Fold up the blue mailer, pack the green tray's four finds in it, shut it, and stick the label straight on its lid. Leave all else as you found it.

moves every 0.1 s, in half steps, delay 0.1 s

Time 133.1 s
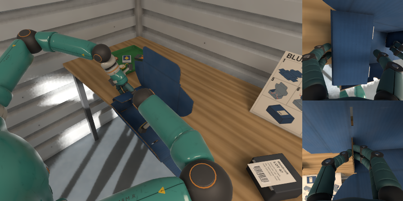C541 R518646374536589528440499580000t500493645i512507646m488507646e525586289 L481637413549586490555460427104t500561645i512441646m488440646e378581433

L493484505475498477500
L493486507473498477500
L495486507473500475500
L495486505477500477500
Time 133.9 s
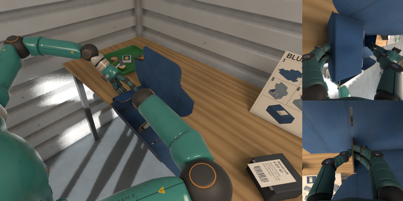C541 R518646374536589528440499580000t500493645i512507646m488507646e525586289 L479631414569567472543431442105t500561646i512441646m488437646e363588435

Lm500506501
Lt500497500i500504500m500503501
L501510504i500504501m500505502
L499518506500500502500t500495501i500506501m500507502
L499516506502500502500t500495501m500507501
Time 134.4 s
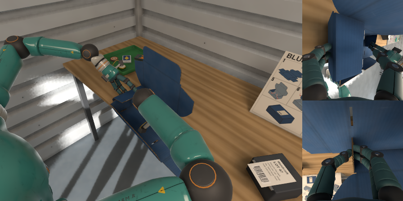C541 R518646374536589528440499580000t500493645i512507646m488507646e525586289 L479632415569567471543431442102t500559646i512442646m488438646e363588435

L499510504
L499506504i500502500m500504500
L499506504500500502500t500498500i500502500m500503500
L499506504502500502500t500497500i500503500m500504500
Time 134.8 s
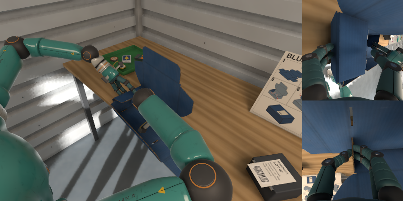C541 R518646374536589528440499580000t500493645i512507646m488507646e525586289 L478634416568568472544432441092t500554647i512447647m488444647e363588435

L499504504t500495500i500505500m500505500
L499504506502500502500t500494500i500506500m500506500
L499506506t500497499i500504500
L499504504t500494499i500504500m500504500
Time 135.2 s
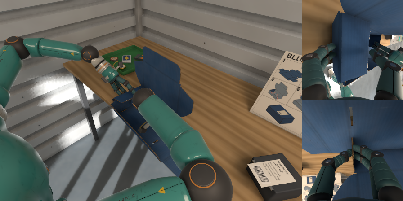C541 R518646374536589528440499580000t500493645i512507646m488507646e525586289 L477635417567569473544433440081t500549646i512452647m488450647e363588435

L499504504500498502500t500493499i500504499m500507499
L499504504502498502500i500504500m500504500
L499504504i500505500m500504500
L499504504502500502500i500505500m500505500
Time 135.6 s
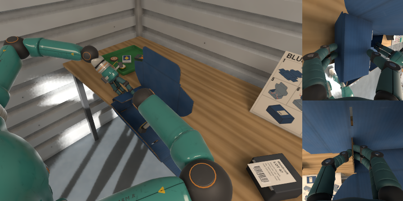C541 R518646374536589528440499580000t500493645i512507646m488507646e525586289 L477635417567570474545434440070t500543645i512456646m488455647e363588435

L499506504t500496500i500505500
Lt500495500i500505500m500505500
L500504502502500502500i500504500m500505500
L504506498513500510500t500495500i500504500
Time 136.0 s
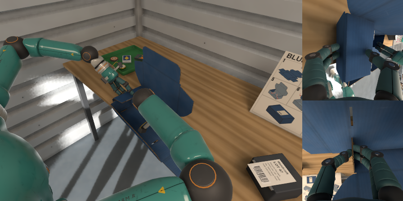C541 R518646374536589528440499580000t500493645i512507646m488507646e525586289 L476636418566570475546435439062t500540645i512461647m488460647e362588435

L509508491523500519500t500489499i500508499m500508499
L511510489527500523500t500481497i500513498m500513498
L511514489529500523500t500482497e549470492
L509518491529500525500t500485498i500507499m500509499e555470489
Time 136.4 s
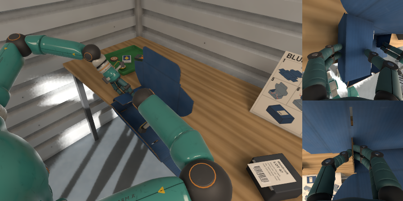C541 R518646374536589528440499580000t500493645i512507646m488507646e525586289 L478636416558581487552451430052t500537645i512470646m488466646e371583434

L511518489529500525500t500490498i500503499m500505499e561472486
L510518487531498520500t500497499i500500501m500502500e559474485
L511522489531498518500t500503501i500497501m500499501e555480485
L505516495520498512500t500506501i500494501m500496501e535488490
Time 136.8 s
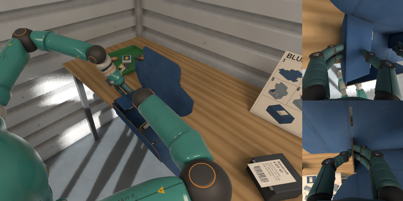C541 R518646374536589528440499580000t500493645i512507646m488507646e525586289 L479638414545589506558475422041t500528644i512472646m488470646e382577431

Lt500508502i500494501m500496501e515492494
L502502500t500506501m500497500
Lt500504501i500498500m500499500
hold
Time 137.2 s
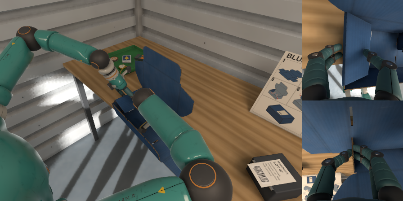C541 R518646374536589528440499580000t500493645i512507646m488507646e525586289 L479640414542590511559482422053t500536645i512466647m488466647e383576430

Lt500501500
L502500500t500499500
L502500498
hold
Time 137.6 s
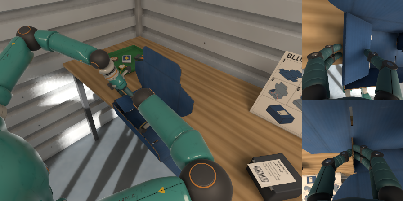C541 R518646374536589528440499580000t500493645i512507646m488507646e525586289 L479639414542590511559482422054t500537646i512466647m488466647e384576430

hold
hold
L500516498509498495500t500496499i500503499m500503499
L498528496519494488500t500487497i500509498m500509498
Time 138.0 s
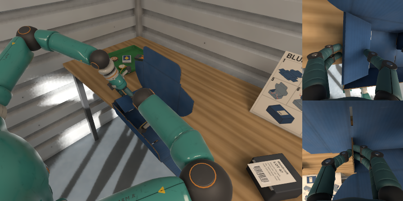C541 R518646374536589528440499580000t500493645i512507646m488507646e525586289 L479640414543590512560482422053t500536646i512466647m488466647e384576430

L496534501520494481500t500490498i500507499m500508499
L493536505515496478500t500497500i500502500m500504500
L489542509513496476500
L488548514511494478500m500502500
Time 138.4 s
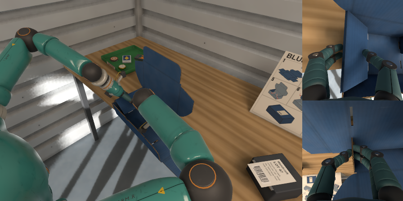C541 R518646374536589529440499580000t500493645i512507646m488507646e525586289 L479643413556579525559483421047t500533644i512470646m488468646e381578431

L486544514504494487500t500496500
L488538516498496498500
L490534515494498503500
L490532515495498505500
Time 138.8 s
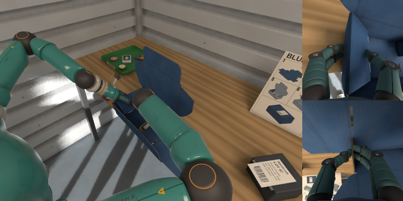C541 R518646374536589529440499580000t500493645i512507646m488507646e525586289 L477645415566570526558474423052t500539645i512470646m488470646e375583434

L490530515497498504500
L490526515497498504500
hold
hold
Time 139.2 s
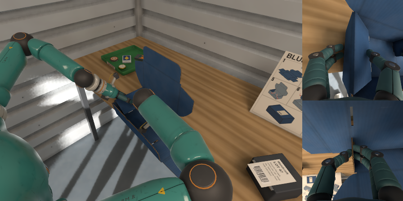C541 R518646374536589529440499580000t500493645i512507646m488507646e525586289 L477645415568570523557470424056t500543645i512470646m488470646e372584434

hold
hold
hold
hold
L493526511
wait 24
L499516508500500516500
L501508504499502524500
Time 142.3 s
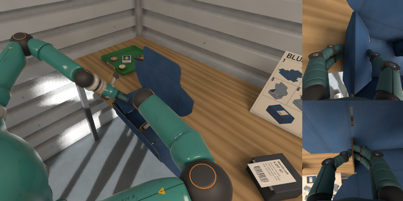C541 R518646374536589529440499580000t500493645i512507646m488507646e525586289 L477645416566572523558471424056t500543645i512470646m488470646e373583434

L504502501498504529500e533470488
L504498499498504529500t500495500i500495501m500495501
L506494499497502527500t500496500
L506488497497504525500t500496500
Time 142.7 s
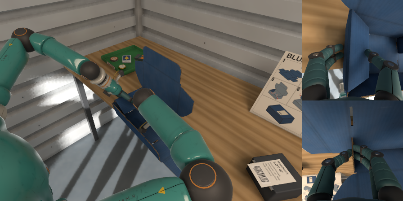C541 R518646374536589528440499580000t500493645i512507646m488507646e525586289 L478643415553583519560479423054t500538645i512467646m488467647e379578432

L507484495495504523500m500498500
L507484493495502521500
L499490492490488515500t500498500
L489496493487474510500t500501500i500498500m500498500
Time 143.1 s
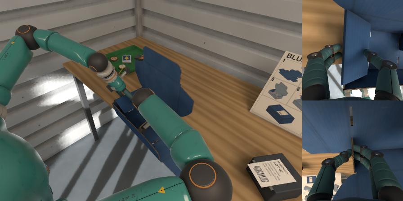C541 R518646374536589528440499580000t500493645i512507646m488507646e525586289 L478640413540590515564484425053t500535645i512465647m488465647e384575430

L485498496485468508500t500502500e509488493
L485500496485468508500t500505500i500497500m500497500
L483500496487468510500t500504500
L483500494487470508500t500504500i500496500m500497500
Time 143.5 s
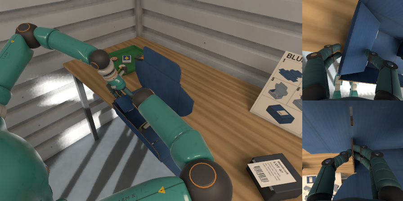C541 R518646374536589528440499580000t500493645i512507646m488507646e525586289 L474640412531594514581482444059t500539645i512463647m488463647e386573428

L485500494485470506500t500503500i500497500
L485500494485470506500t500503500i500497500m500497500
L485500494485470506500i500498500
L485500494486470504500t500503500i500496500m500496500
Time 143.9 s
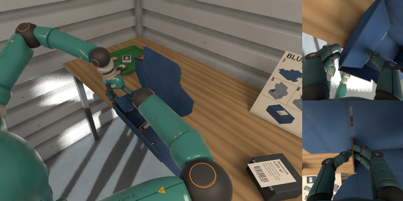C541 R518646374536589528440499580000t500493645i512507646m488507646e525586289 L470639410524597509592480466065t500542645i512460647m488460647e385572428

L485500494486472502500i500497500
L485500492486472502500t500503500i500496500m500496500
L487500492488474502500t500503500i500496500m500496500e490494499
L489500491488474502500t500499500i500499500m500499500e492490497
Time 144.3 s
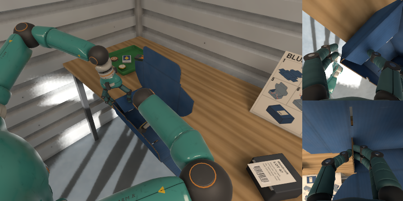C541 R518646374536589528440499580000t500493645i512507646m488507646e525586289 L467639408521598504597479489073t500546645i512456647m488456647e383572429

L495500491490476501500i500501500m500501500e496496499
L501502492494480499500t500496500i500504500m500504500
L505502493494480497500t500494500i500505500m500504500
L507502495494480497500t500486499i500510499m500510499
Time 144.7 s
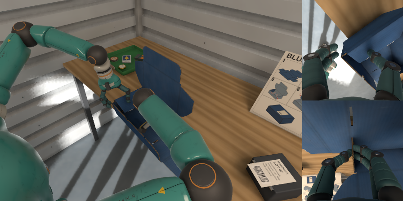C541 R518646374536589528440499580000t500493645i512507646m488507646e525586289 L466639406522598502597478507069t500544645i512458647m488458647e383571428

L508502497498492496500t500479497i500515498m500515498
L506502501502504498500t500478496i500516498m500517498
L505502505504508498500t500502501i500499501m500499501
L507502507503510496500t500507502i500497501m500498501
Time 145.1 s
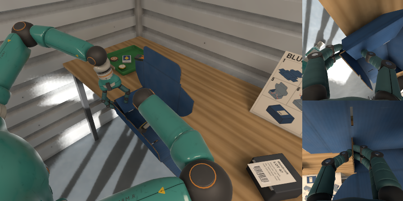C541 R518646374536589528440499580000t500493645i512507646m488507646e525586289 L467639406524597502597476508042t500527644i512469646m488469646e382572429

L507504505503510496500t500511502i500496501m500496501
L507502505504510498500t500503501i500500501m500500501
L507502505504512498500t500499500i500501500m500501500
L505502505501512496500t500491499i500506499m500506499
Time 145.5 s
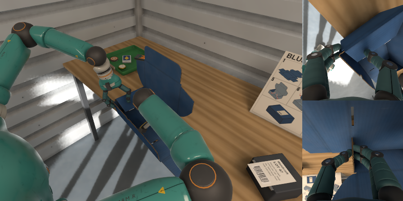C541 R518646374536589528440499580000t500493645i512507646m488507646e525586289 L469639407527596503596473499054t500536646i512464647m488465647e382572429

Lt500485497i500512498m500512498
Lt500482495i500514497m500514497
L504500499502502500500t500490497i500510498m500509498
Lt500495500i500509499m500507499
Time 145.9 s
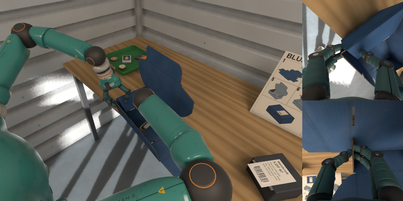C541 R518646374536589528440499580000t500493645i512507646m488507646e525586289 L468639407528596502596472496035t500523643i512470646m488472646e381573429

L504500499500500500500t500501502i500506500m500504500
L502502500498498500500t500502501i500504500m500502500
R502516498 L496502501496492497500t500501500i500501500m500501500
R502520498 L490502503493484493500t500499498
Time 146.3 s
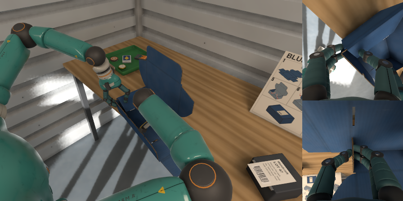C541 R518646374536589528440499580000t500493645i512507646m488507646e525586289 L468639407530596502596471498034t500523644i512471646m488473646e380573430

R502524498 L492502503494482497500t500499499i500498500m500499500
R502526500496500501500 L499504504498482502500t500498499i500499500m500499500
L505504505499482506500t500499499i500498499m500498499
R502526498 L505502509499484506500t500502500i500496500m500496500e515486492
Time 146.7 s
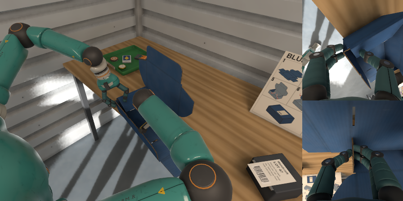C541 R518646374537588529440499580000t500493645i512507646m488507646e525586289 L467639407530595503595469510035t500524643i512470646m488473646e378573430

L505504509499486506500t500516501i500487500m500487500e515488492
L505504509501486506500t500512502i500495500m500496501
L507504509501488504500t500521501i500489500m500490500
L509500507499490504500t500514501i500497500m500496500
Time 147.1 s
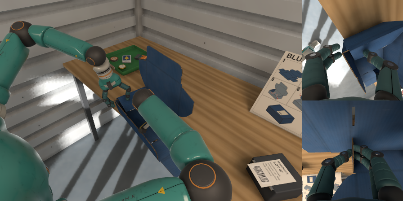C541 R518646374537588529440499580000t500493645i512507646m488507646e525586289 L468639409526596506594473521057t500538644i512461646m488465646e382571428

L507500507499490504500t500518500i500489500m500488500
L507500505498492502500t500503501i500497500m500494500
L509500507500492502500t500503500i500493500m500491500
L509502507500492502500m500494500
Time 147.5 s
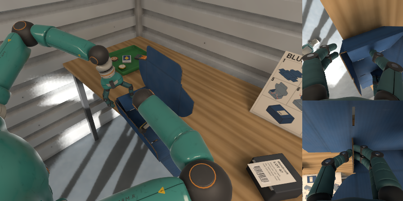C541 R518646374537588529440499580000t500493645i512507646m488507646e525586289 L469639410524597507593475527078t500550645i512454647m488455646e384571428

L509502507500494502500t500503500i500494500m500493500
L507500507498494500500t500500501i500499500m500498500
L507500505500498498500
L507502505502502498500t500496500i500504500m500503500
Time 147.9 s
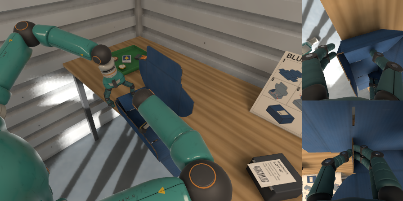C541 R518646374537588529440499580000t500493645i512507646m488507646e525586289 L471639411523597508592475531084t500551646i512450647m488450646e385571428

L507502505502504498500t500494500i500503500m500503500
L507502505500504498500t500496500i500503500m500504500
L507502505499504496500t500497500i500503500m500504500
L507500505501504496500t500488499i500510500m500511500
